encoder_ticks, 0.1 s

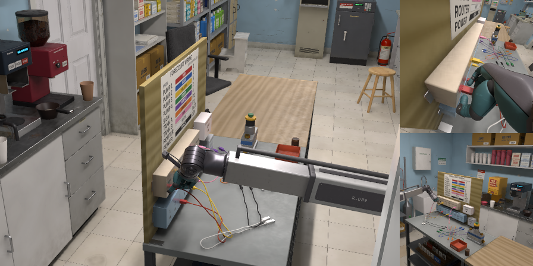R joints -9 98 230 -37 -81 113, 847 11 184, 48 6 -88, -5 -99 -10, 10, tips 17 27 104, 17 69 105, 6 36 85, -8 32 78, -18 32 70. Torso joints 628. Base. Camera 385 1384 1028, 24 -89 -40, -96 -27 2
1947,3160,230,1628,1125,3335,10,17,27,104,17,69,105,6,36,85,-8,32,78,-18,32,70,628,0,0,2048

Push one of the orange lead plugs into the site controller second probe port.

1946,3175,219,1631,1110,3328,10,17,27,104,17,69,105,6,37,87,-8,31,77,-18,32,71,628,0,0,2048
